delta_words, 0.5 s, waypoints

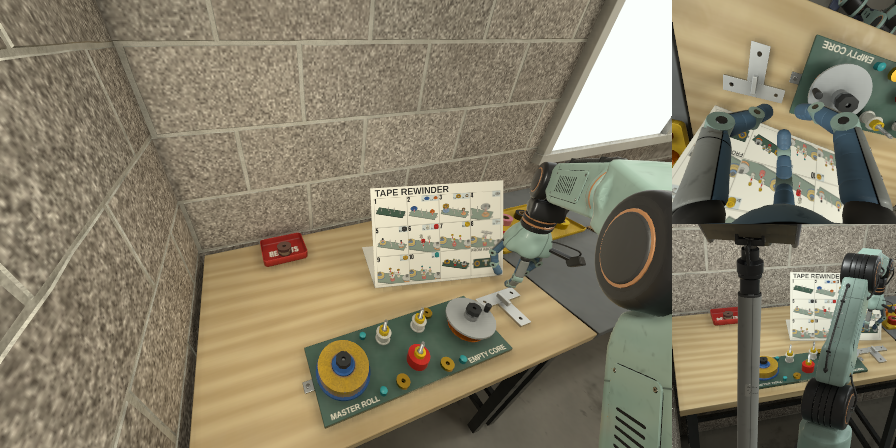R 427 483 454, -1 100 -1, -100 -1 -9, 30, tips 0 -23 147, 20 11 146, -20 12 146. Base. Camera 619, 0 58 81, 100 0 0

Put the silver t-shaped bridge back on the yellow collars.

R right 47 down 60 away 28 ccw 14 close 1t500501500i499500500m500499500
